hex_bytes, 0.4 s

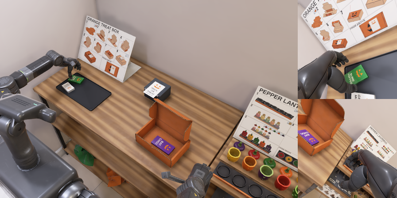R 184 1005 481, 9 98 16, 49 -18 85, 55, tips 15 12 124, 21 82 125, 4 82 126, -13 82 122, -27 85 109. L -467 1084 1223, 1 100 2, -37 2 -93, 73, tips 15 -3 124, 21 -91 126, 4 -91 126, -13 -91 121, -27 -89 109. Base. Camera 1958, 0 74 68, 100 1 0

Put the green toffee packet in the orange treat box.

7FC7FC7FF8008008006DC80080080080080080080080080080080080080080080080D8119837FC7FD7E45488007BE7FF80083680080083E8008008358007FB822809800800800
